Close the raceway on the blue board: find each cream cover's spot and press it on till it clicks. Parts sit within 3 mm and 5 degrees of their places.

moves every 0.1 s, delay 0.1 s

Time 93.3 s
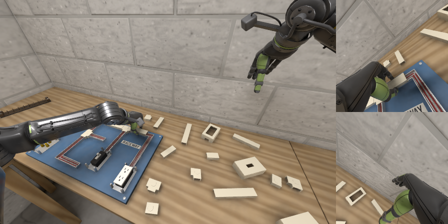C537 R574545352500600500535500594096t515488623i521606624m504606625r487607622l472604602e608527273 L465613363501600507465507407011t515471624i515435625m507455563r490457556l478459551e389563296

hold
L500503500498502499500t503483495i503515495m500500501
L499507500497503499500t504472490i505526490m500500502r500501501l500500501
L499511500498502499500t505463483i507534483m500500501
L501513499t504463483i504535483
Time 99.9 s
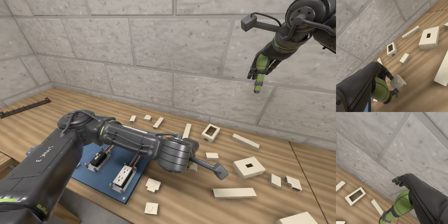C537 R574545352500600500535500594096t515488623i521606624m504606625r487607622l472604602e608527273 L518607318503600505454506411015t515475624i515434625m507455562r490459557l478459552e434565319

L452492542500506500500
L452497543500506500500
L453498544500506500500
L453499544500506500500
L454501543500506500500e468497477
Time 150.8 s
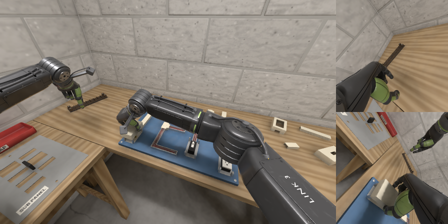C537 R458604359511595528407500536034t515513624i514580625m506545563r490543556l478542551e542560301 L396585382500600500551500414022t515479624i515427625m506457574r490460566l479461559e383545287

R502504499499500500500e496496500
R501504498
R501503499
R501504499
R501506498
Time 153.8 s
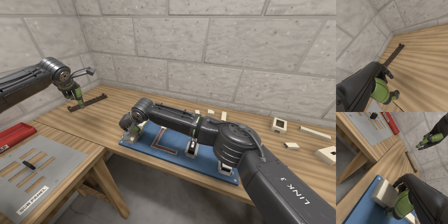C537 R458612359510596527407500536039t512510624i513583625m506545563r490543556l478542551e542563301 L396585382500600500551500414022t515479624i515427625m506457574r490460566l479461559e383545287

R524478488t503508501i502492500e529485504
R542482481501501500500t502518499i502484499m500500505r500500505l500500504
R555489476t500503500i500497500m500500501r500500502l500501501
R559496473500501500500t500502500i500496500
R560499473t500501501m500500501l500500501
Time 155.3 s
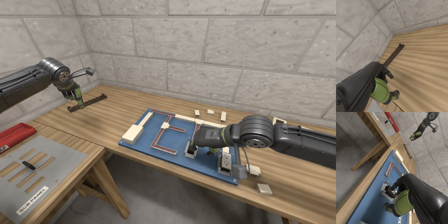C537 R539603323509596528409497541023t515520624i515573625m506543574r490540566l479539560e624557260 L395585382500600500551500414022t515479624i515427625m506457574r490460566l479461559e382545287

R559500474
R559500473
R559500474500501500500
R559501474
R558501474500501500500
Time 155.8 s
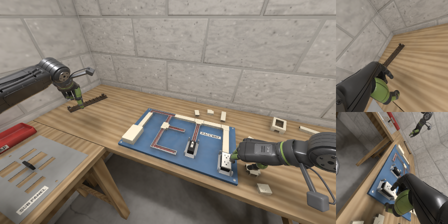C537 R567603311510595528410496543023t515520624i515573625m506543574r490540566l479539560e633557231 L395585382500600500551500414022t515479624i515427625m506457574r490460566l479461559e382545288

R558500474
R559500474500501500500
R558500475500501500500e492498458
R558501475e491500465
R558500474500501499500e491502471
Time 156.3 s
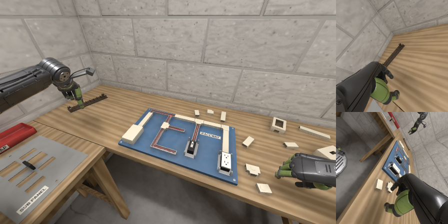C537 R602604296510595528411495545023t515520624i515573625m506543574r490540566l479539560e629555198 L395585382500600500551500414022t515479624i515427625m506457574r490460566l479461559e382545288

R558500474
R559501474500501500500
R559501475500501500500
R558500475500501500500
R557500475
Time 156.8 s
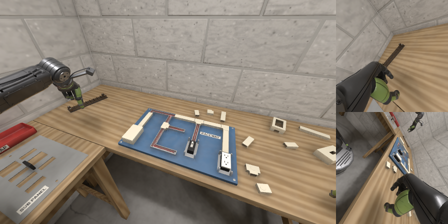C537 R630604283510595529412495547023t515520624i515573625m506543574r490540566l479539560e626555190 L395585382500600500551500414022t515479624i515427625m506457574r490460566l479461559e382545288

R558501474500501500500
R557502475500502500500
R555505476
R550510479499501499500
R534515486
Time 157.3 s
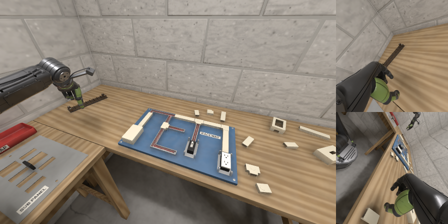C537 R661606269509595529413494549023t515520624i515573625m506543574r490540566l479539560e627556194 L395585382500600500551500414022t515479624i515427625m506457574r490460566l479461559e382545288

R517518493
R506512498
hold
hold
hold
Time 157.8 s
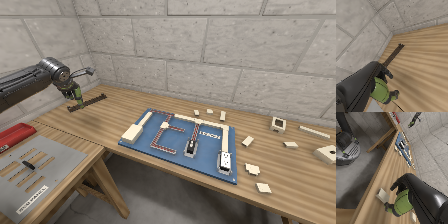C537 R671612265510595528413495549023t515520624i515573625m506543574r490540566l479539560e630556200 L395585382500600500551500414022t515479624i515427625m506457574r490460566l479461559e382545288

R498504500500501500500
R497509501
R497512500500501500500
R498512500t500506500i500495500
R499509500
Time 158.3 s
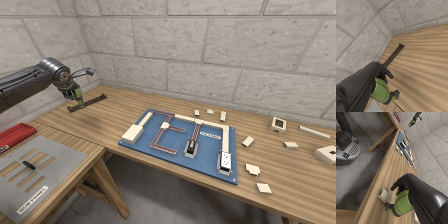C537 R670616265511595528414495550023t515520624i515573625m506543574r490540566l479539560e629556200 L395585382500600500551500414022t515479624i515427625m506457574r490460566l479461559e382545288

R499505500t500506500i500495500
Rt500505500i500495500
Rt500504500i500495500
Rt500504500i500495500
Rt500502499i500498499
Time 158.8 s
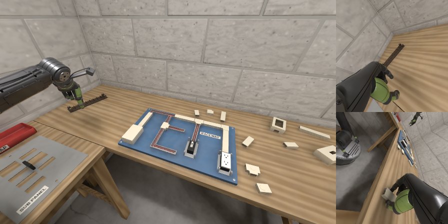C537 R670619265511595528414495550012t515528625i515567626m506543574r490540566l479539560e630556201 L395585382500600500551500414022t515479624i515427625m506457574r490460566l479461559e382545288

Rt501507498i501494498m500500498r500500499l500500499
Rt501511497i502489497m500500497r500500497l500500497
Rt501512497i502488497m500500497l501500497
Rm500500497r500500497
R500497500t501512497i501489497m500500497r500500497l501501498
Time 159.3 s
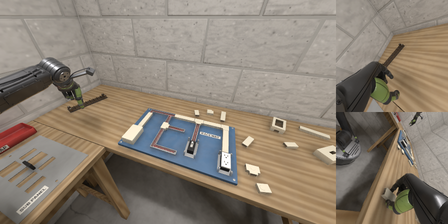C537 R670619265511595528414495550010t515529624i516565625m506543572r490540564l479539557e630556201 L395585382500600500551500414022t515479624i515427625m506457574r490460566l479461559e382545288

R500487500m500500497l500500498
R496476501500499500500m500500497r500500497l500500498
R483468505500496500500m500500497r500500497l500500498
R468465511500491499500e497501488
R454474518500487499500m500500497r500501498l500501498e498501491
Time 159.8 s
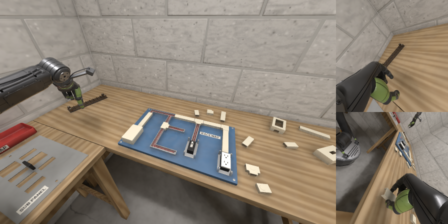C537 R667610266510595529413495548010t515529624i516565625m507544567r490540560l479540554e629556198 L395585382500600500551500414022t515479624i515427625m506457574r490460566l479461559e382545288

R445487522500485500500e499501496
R441495524500483501500e501500502
R440498524500483501500m500501498r500501499l500501499e502500507
R441499524500483500500e504500512
R441499524500483500500e506500518
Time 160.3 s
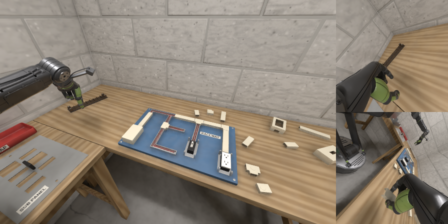C537 R639603278502595530403496522011t515529624i515565625m507544564r490541558l478541552e628556197 L395585382500600500551500414022t515479624i515427625m506457574r490460566l479461559e382545288

R441499524501483501500r499501499e507500523
R440498524501483501500
R442498524500483501500
R442498524500483501500
R441499524500483501500
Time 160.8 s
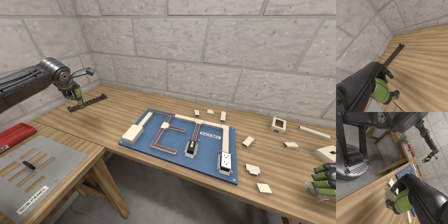C537 R607603292493595529401495490011t515529624i515565625m507545563r490542556l478542551e632556210 L395585382500600500551500414022t515479624i515427625m506457574r490460566l479461559e382545288

R441499524500483500500
R441498524501483500500e498499555
R441498524501483501500e493497558
R441498524501483501500e488498561
R442499524500483500500e481500563
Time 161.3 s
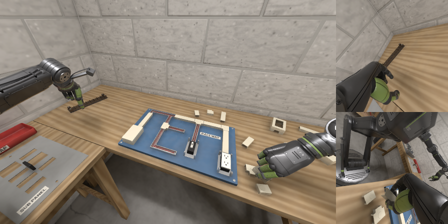C537 R571603307482595525410495457011t515529624i515565625m507545563r490542556l478542551e630556245 L395586382500600500551500414022t515479624i515427625m506457574r490460566l479461559e382546288

R442498524500483500500e475500563
R441498524501483500500e468499560
R442499524501484501500e461500559
R442500524500484501500e455502556
R442500523501483501500e449502552
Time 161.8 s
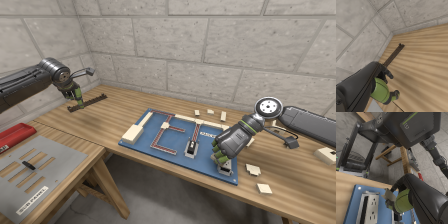C537 R540603320476595518428495431011t515529624i515565625m507545563r490542556l478542551e612556278 L395585382500600500551500414022t515479624i515427625m506457574r490460566l479461559e382545288

R442500523501483500500e441502548
R441500524501483500500e435501543
R442501524501483500500e427503537
R445503522501484500500e425502529
R450506520501486501500e425502520
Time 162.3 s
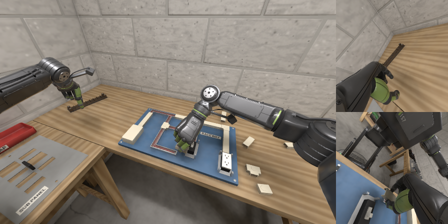C537 R508604333471595509453495412011t515529624i515565625m507545563r490542556l478542551e576557299 L396585382500600500551500414022t515479624i515427625m506457574r490460566l479461559e383545287

R466511514501491501500
R483516506501495500500
R496512501
R500504500
hold
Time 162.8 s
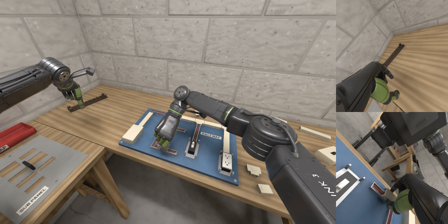C537 R495610339470595506465495406011t515529624i515565625m507545563r490542556l478542551e561559302 L396585382500600500551500414022t515479624i515427625m506457574r490460566l479461559e383545287

hold
hold
hold
R502498498
R503499497
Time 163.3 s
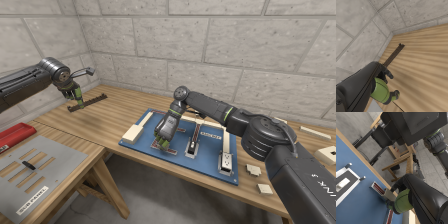C537 R495610339470595507465495407011t515529624i515565625m507545563r490542556l478542551e560559302 L396585382500600500551500414022t515479624i515427625m506457574r490460566l479461559e383545287

hold
hold
hold
R501499498499500500500
R501500497
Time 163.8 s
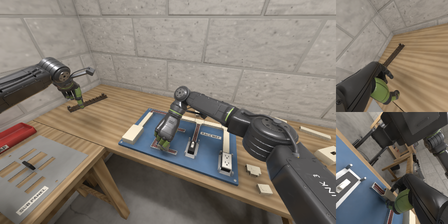C537 R496610338470595506465495407011t515529624i515565625m507545563r490542556l478542551e561560302 L396585382500600500551500414022t515479624i515427625m506457574r490460566l479461559e383545287

R500503497
R500505498500501501500
R501505499
R502504499500500500500
R501503499
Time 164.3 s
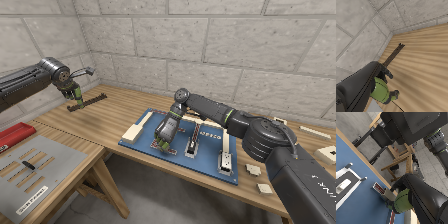C537 R495612338469595506464494407011t515529624i515565625m507545563r490542556l478542551e561561302 L396585382500600500551500414022t515479624i515427625m506457574r490460566l479461559e383545287

R500502498
hold
hold
hold
R502502499t502521493i503481493m500500501r500501500
R502506499t503533486i505469486
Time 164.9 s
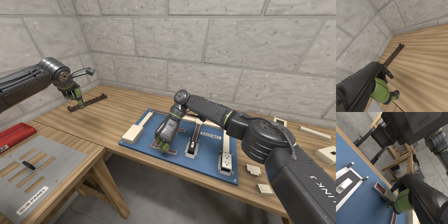C537 R495613338470595506464494407011t515529624i515565625m507545563r490542556l478542551e561562302 L396585382500600500551500414022t515479624i515427625m506457574r490460566l479461559e383545287

R501510499t504536484i506466484
R501512498i506466483
R501515498m500500499
R501517498i506465483
R500517498500500499500r500500499
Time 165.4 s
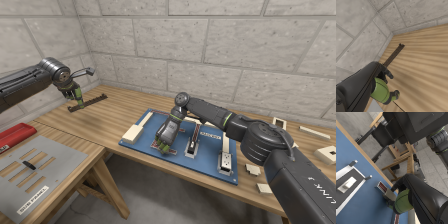C537 R495616339469595507464495407009t513531623i515565625m507545563r490543557l478542551e560564302 L396585382500600500551500414022t515479624i515427625m506457574r490460566l479461559e383545288

hold
hold
hold
R500509498
R500501498t504526490i505473489
R500499498t501510497i501490497
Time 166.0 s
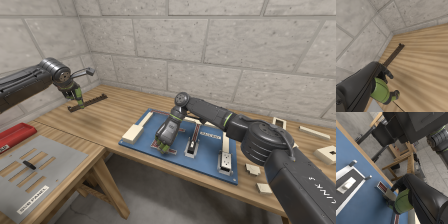C537 R495616339469595507464495407009t514531623i515565625m507545563r490543556l478542551e561564302 L396585382500600500551500414022t515479624i515427625m506457574r490460566l479461559e383545288

R500499498t499499500i500501500
R501498498t499497500i500503500
R501496498t499500500i501500500e498495501
R502488498500501500500t500499499i501502500
R507479499500504500500t500493500i500506500m500499503r500499502l500499502
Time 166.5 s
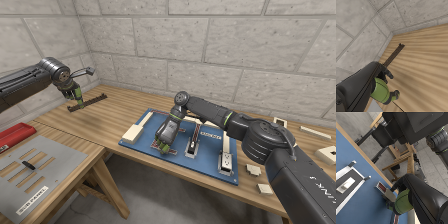C537 R496614338470595506464495407013t513528624i515567625m507545563r490543556l478542551e561562302 L396585382500600500551500414022t515479624i515427625m506457574r490460566l479461559e383545287

R525475500500513499500t501492500m500499506r500497503l500499504
R544476500499523498500t501494501m500500507r500498506l500499503e557487489
R556477500498529498500m500500506r500499504l501498503e567485482
R559479500497532498500m500500505r500500503l501498503e564484474
R560487501497533498500t501500500m500500504r500500502l501499503
